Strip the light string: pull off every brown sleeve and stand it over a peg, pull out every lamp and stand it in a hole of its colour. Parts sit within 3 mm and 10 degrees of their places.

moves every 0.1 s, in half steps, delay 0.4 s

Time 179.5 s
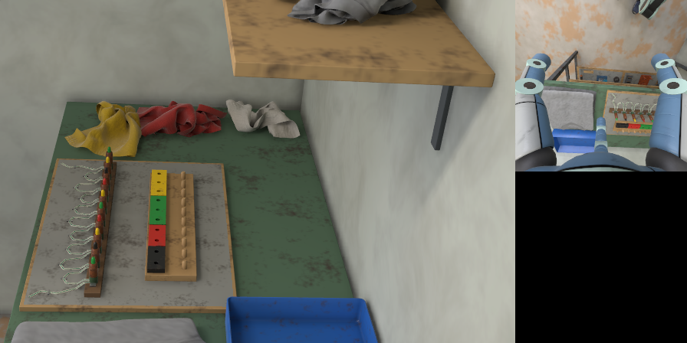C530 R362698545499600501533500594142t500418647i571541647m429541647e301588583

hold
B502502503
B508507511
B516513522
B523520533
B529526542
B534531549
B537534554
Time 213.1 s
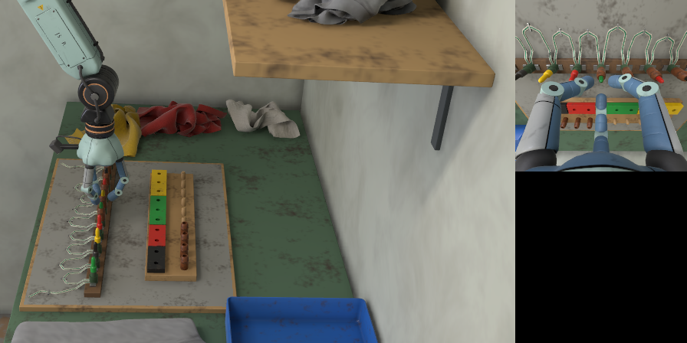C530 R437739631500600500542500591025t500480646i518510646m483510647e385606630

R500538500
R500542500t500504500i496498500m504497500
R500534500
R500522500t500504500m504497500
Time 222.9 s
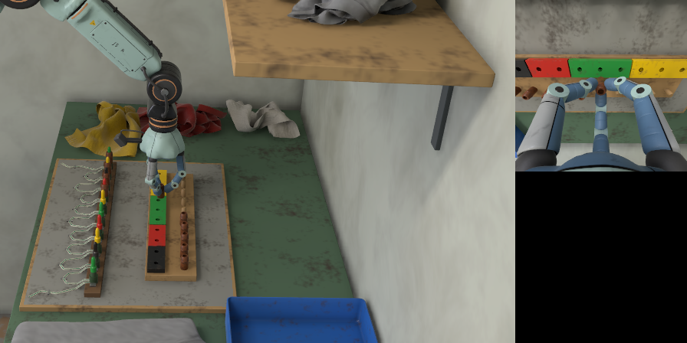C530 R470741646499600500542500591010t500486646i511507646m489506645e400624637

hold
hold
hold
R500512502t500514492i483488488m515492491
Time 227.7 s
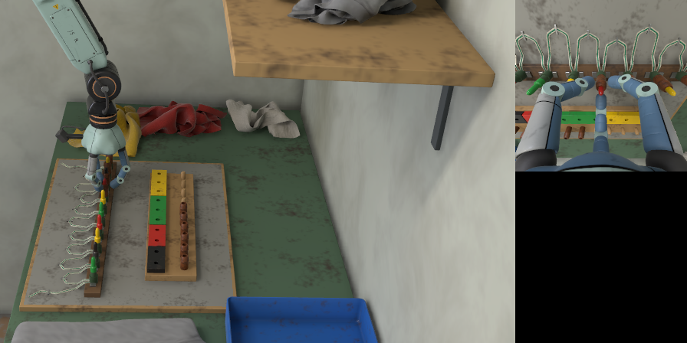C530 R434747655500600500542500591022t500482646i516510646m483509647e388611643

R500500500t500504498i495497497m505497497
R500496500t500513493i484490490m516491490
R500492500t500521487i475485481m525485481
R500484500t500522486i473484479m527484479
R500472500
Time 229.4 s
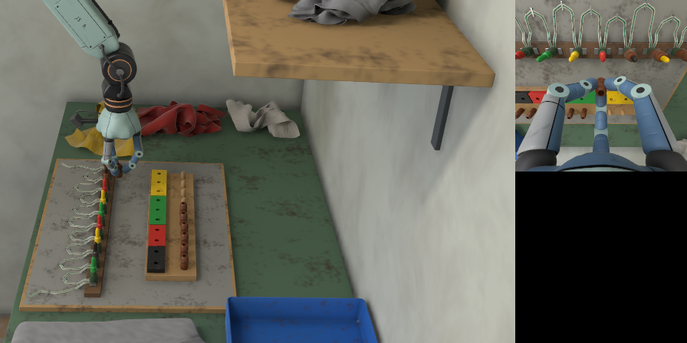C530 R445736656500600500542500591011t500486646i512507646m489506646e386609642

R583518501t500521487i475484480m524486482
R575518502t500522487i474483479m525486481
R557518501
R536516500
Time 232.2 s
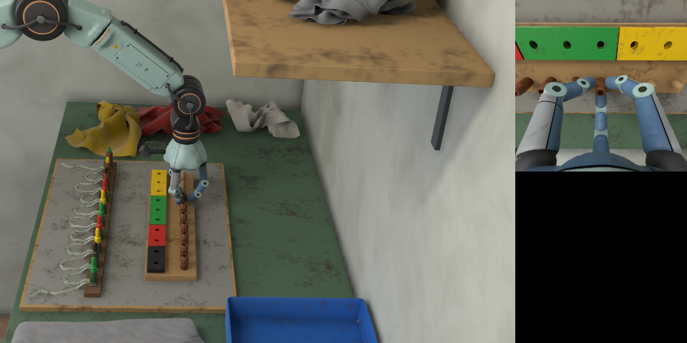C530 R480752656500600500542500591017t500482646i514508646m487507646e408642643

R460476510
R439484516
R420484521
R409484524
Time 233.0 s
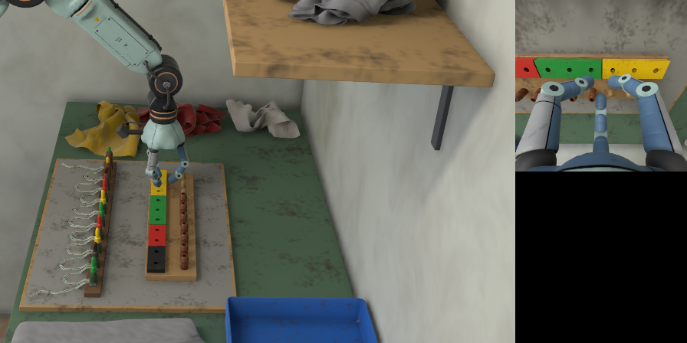C530 R464742660501600500542500591024t500480646i517510646m482510646e400626644

R424488518
R443498515
R462506510
R483506505
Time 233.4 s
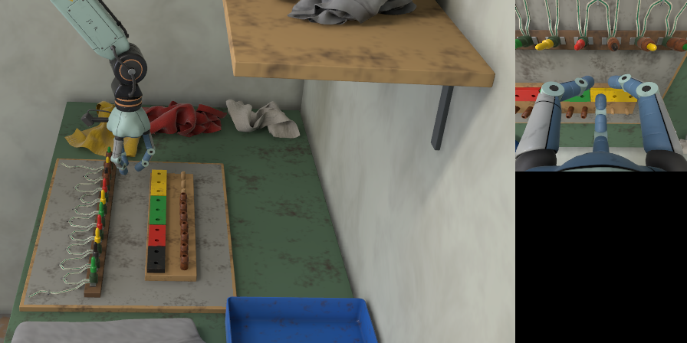C530 R444739665501600500542500591024t500480646i517510646m482510646e389613647

hold
R500502500
hold
R500502500
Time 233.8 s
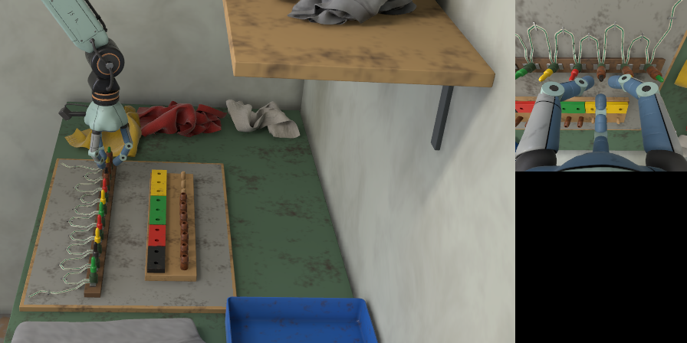C530 R433738668500600500542500591024t500480646i518510646m482510646e383607648

R500512498
R500524498
R500536498
R500544500t500504500i496498500m504499500
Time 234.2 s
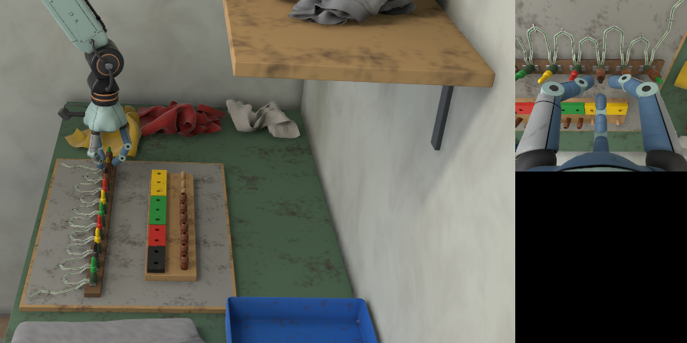C530 R433739668500600500542500591024t500480646i518510646m482510646e383608648

R500536500
R500524500t500504500m504498500
R500510500t500504500i496498500m503498500
R500504500t500504500i496498500m503498500
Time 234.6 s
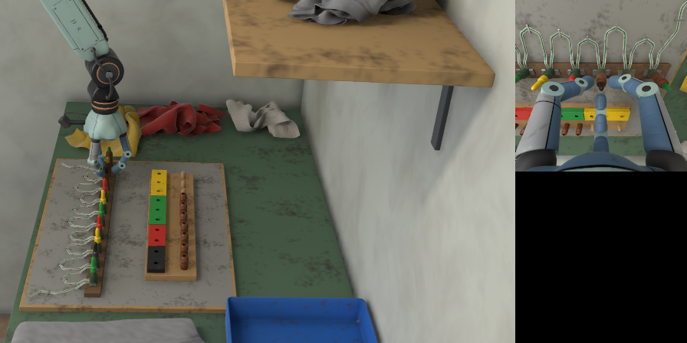C530 R433745668500600500542500591024t500480646i517510646m482510646e386610649

Rt500505500i496498500m503498500
R500500500t500504498i495497497m504497498
R500496500t500512493i485491490m515491491
R500492500t500520487i475485481m524486482
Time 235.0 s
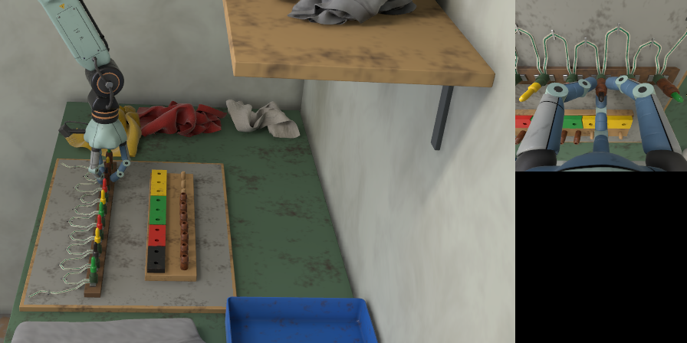C530 R433749668500600500542500591015t500485647i513508647m486508646e389614650

R500484500t500522486i473484479m527484479
R500472500m526485480
R498462500t500518489i476485482m522487484
R500462500t500514492i481487487m517490489
R500462500
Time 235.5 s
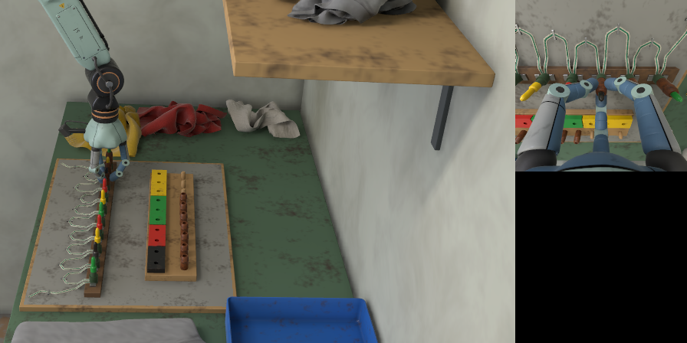C530 R433749668500600500542500591011t500487646i511508646m488507646e388613650

R502464500i482487487m518490489
R518472499
R539484498
R563500496
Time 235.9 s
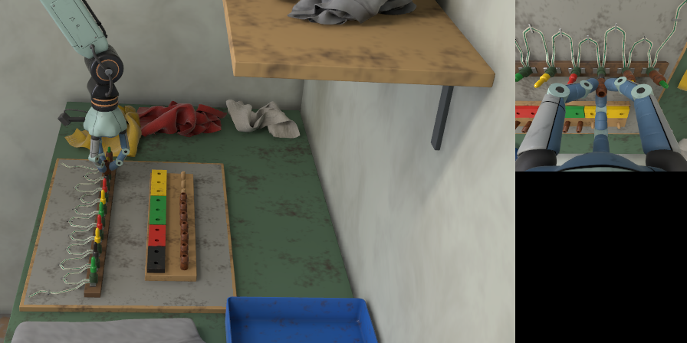C530 R433740668500600500542500591011t500487646i511508646m489507645e385609649

R582510497
R587516498
R590518496
R590518496t500517491i479485485m520489487
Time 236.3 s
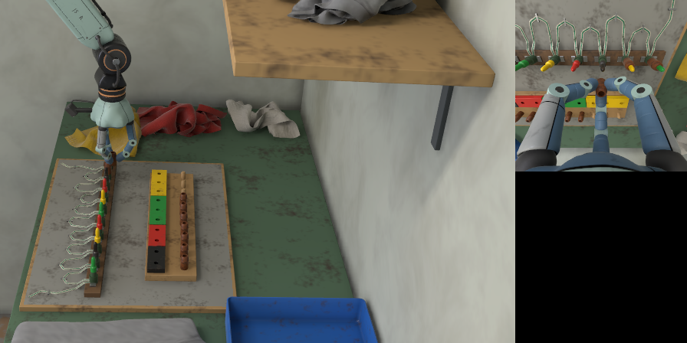C530 R439735667500600500542500591011t500487646i512507646m489507645e383608647

R588518496t500516491i481486486m519490488
R582518497t500517491i479485485m520489487
R573518498t500516491i480486486m519490488
R555518497t500518490i478485484m521488486
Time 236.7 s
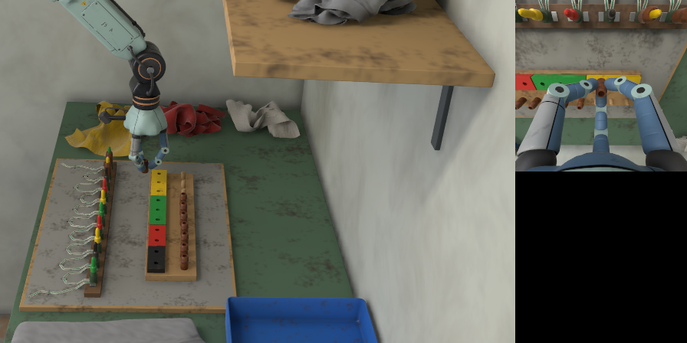C530 R458739667499600500542500591011t500487646i512507646m489507645e394618648

R537516498t500517491i479486485m520489487
R518510499t500515492i481487487m517491489
hold
hold
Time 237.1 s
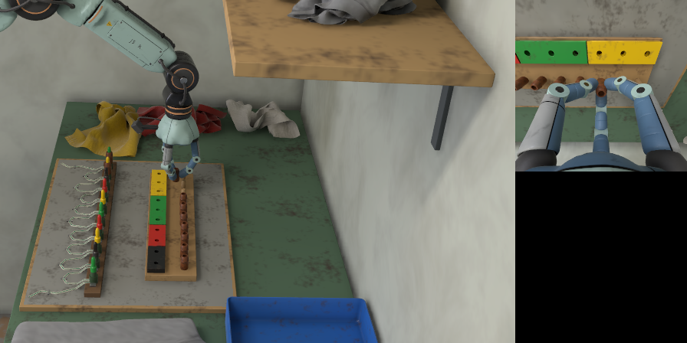C530 R475743666499600500542500591011t500487646i512507646m489507645e403633648

hold
R498512500t500513494i485488490m514492492
R498526500t500511494i487489491m512494493
R500530500t500510495i488490492m510495494
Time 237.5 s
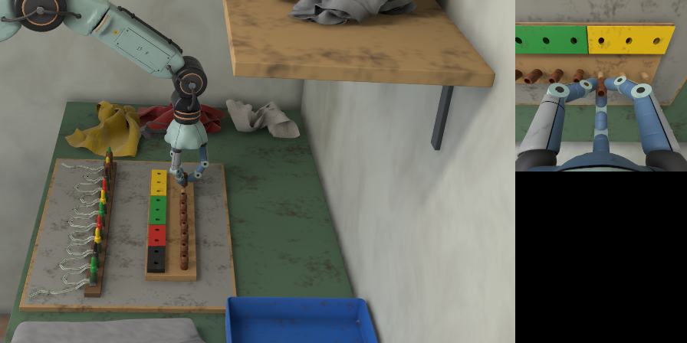C530 R479745666500600500542500591011t500487646i512507646m489507645e406639648

R500524500t500509495i489492493m509495495
R500520500t500509496i489492494m508496496
R500512500i490493494
R500506500t500508496m507496496
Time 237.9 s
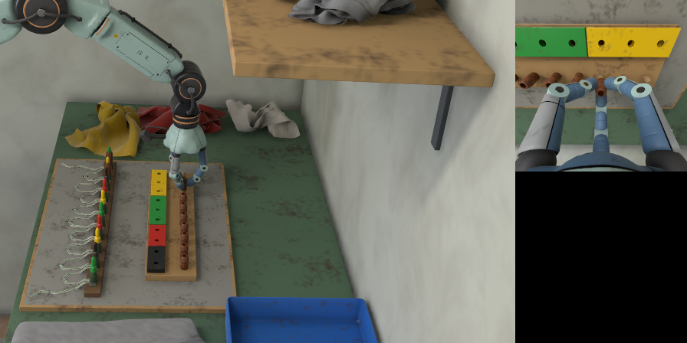C530 R479748666500600500542500591011t500486646i512506646m489507645e406640648

hold
Ri491493495m506495497
Ri491494495
Rt500506497i493495496m505497497
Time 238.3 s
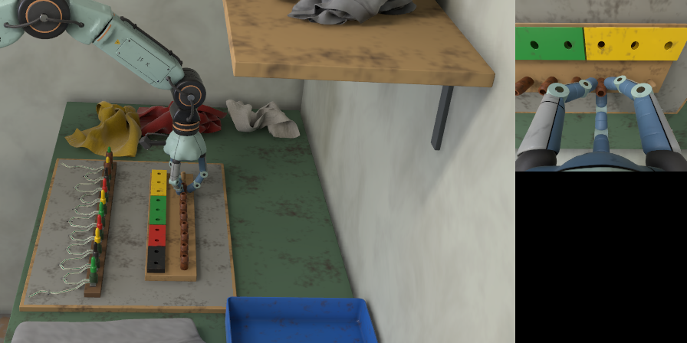C530 R479752666500600500542500591012t500486646i513506646m489507645e407643648

Rt500502499i498498499m502499499
Rt500499500i501500500m500501500
Rt500497500i502501500m498502500
Rt500498500
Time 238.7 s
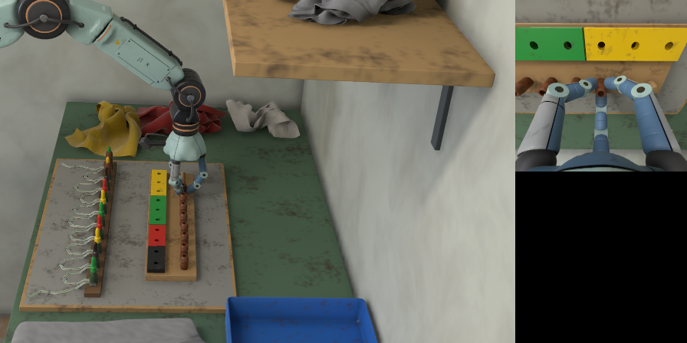C530 R479752666500600500542500591012t500486646i513506646m488507646e407643648

hold
R500496500t500498500i502501500m498501500
R500474500t500497500i503502500m497501500
R496454501
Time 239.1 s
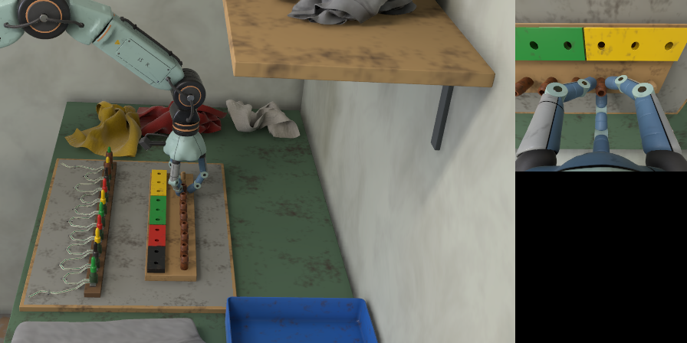C530 R479752666500600500542500591016t500483646i514507646m487508646e407643648

R481460505i502502500m497501501
R462476512
R436486520
R419486525
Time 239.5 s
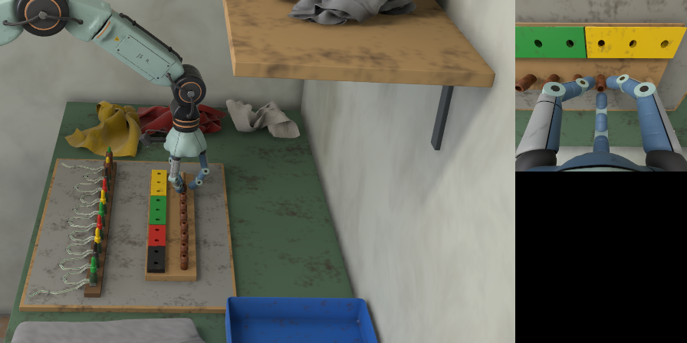C530 R479748666500600500542500591021t500481646i516509646m485510646e407641648

R410484530
R408484530
R410486528
R413486526
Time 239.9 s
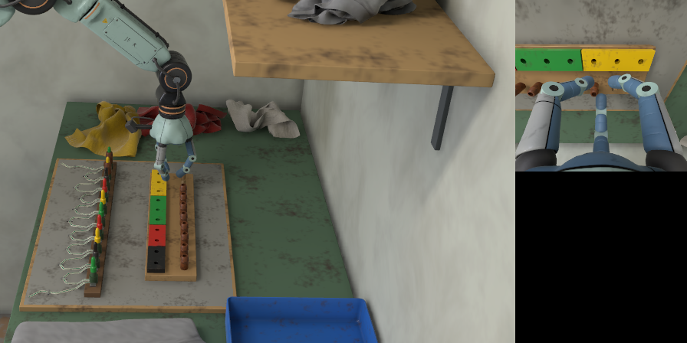C530 R468743669500600500542500591024t500480646i518510646m483510647e402631649

R417486525
R425488524
R442498519
R462506512
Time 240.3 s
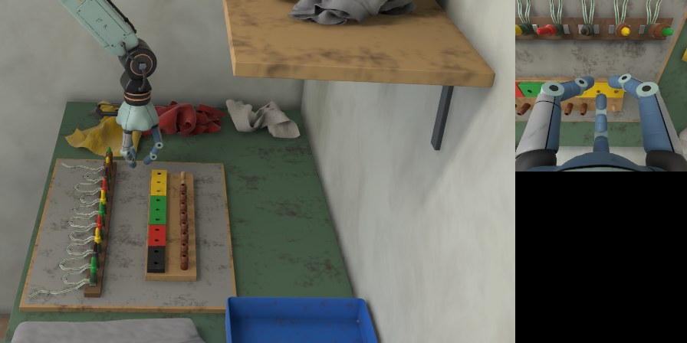C530 R448740675501600500542500591025t500480646i518510646m483510647e391617652

R483506505
R496502501
hold
hold
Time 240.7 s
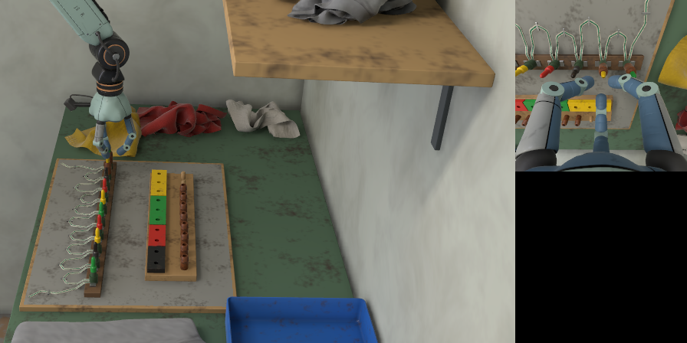C530 R433738680501600500542500591025t500480646i518510646m483510647e383610654

R500512500
R500526500
R502538500
R502542500t500504500i496498500m504497500
R500534500
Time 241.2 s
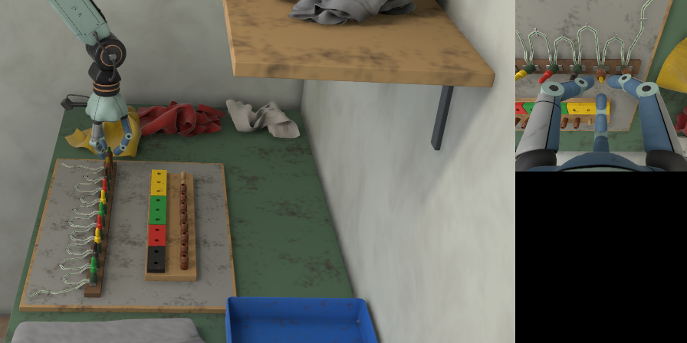C530 R432739680500600500542500591025t500480646i518510646m483510647e383609654

R498522500t500504500m504497500
R500510500t500504500i496498500m505497500
R500504500t500504500i496498500m505498500
Rt500499500i496498500m505498500
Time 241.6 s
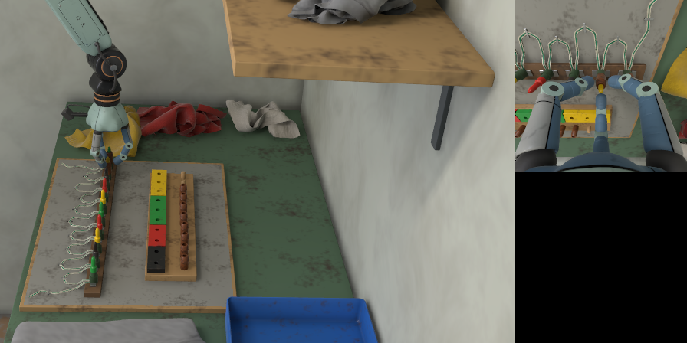C530 R432746680500600500542500591024t500481646i517510646m483510647e386614656

Rt500504498i495497497m506497497
R500498500t500513493i484491490m517490489
R500492500t500522488i475485481m526485480
R500484500t500523486i474484479m528484477
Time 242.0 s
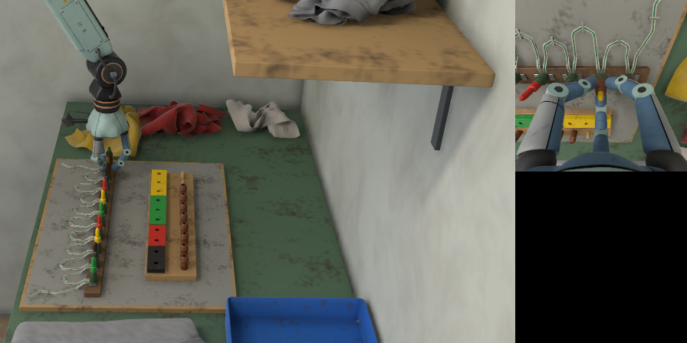C530 R432749680500600500542500591014t500485647i513508647m487507647e388615657

R498472500t500522487m527484478
R498464500
R500464500t500516491i481487486m520488486
R500462500t500515492i482488488m518489488
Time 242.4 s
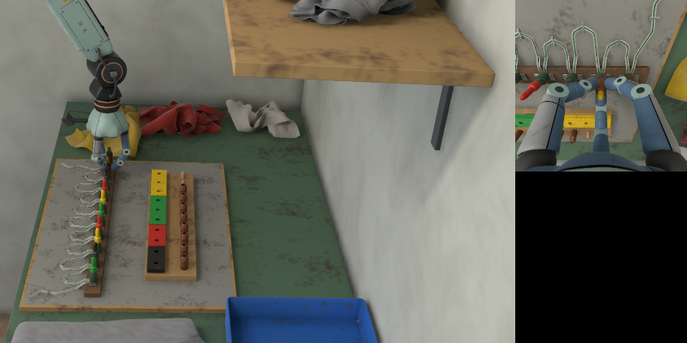C530 R432748680500600500542500591011t500486646i511507646m489506647e387615657

R502462498
R519472497
R539484496
R564500494
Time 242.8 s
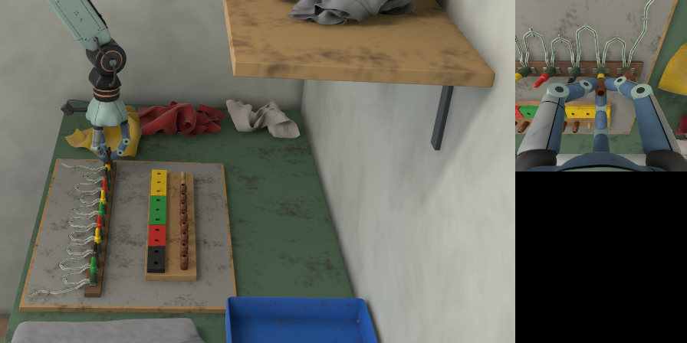C530 R432741680500600500542500591010t500486646i511507646m490506646e384611655

R582510493
R590516492
R591518490t500517491i481487486m520488486
R587518490
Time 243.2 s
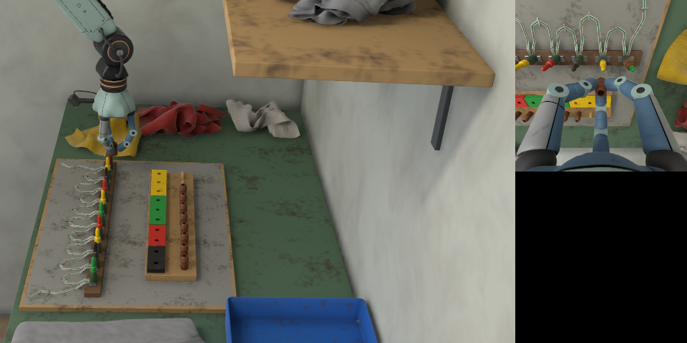C530 R438735680500600500542500591010t500486646i512507646m489506646e383609653

R588518492t500519490i478485484m522487484
R582518493t500518490i480486485m521488485
R574518492t500519489i478485484m522487484
R556518495t500521487i476484481m524486481
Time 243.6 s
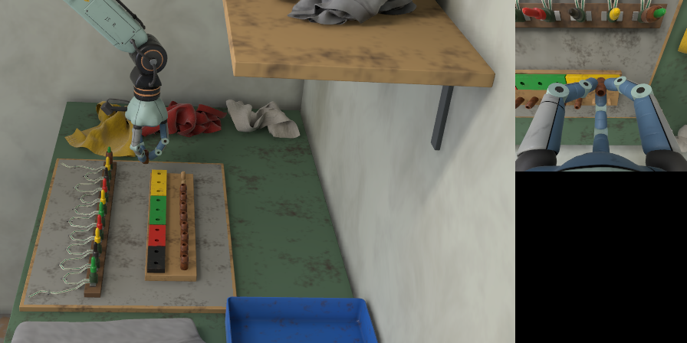C530 R457739678499600500542501591010t500486646i512507646m490506646e393620653

R537516496t500522487i475483480m525485480
R518510499t500520489i477485483m523486483
Rt500515492i482487488m518489488
hold
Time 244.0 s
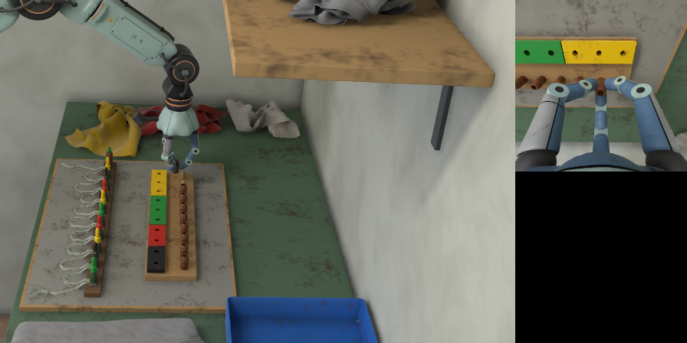C530 R475743676499600500542500591010t500486646i512507646m490506646e403635653

R500500500
R500502500t500514493i483488489m516490490
R500512500t500512494i486489491m513491492
R500524500t500511495i488490492m511492493
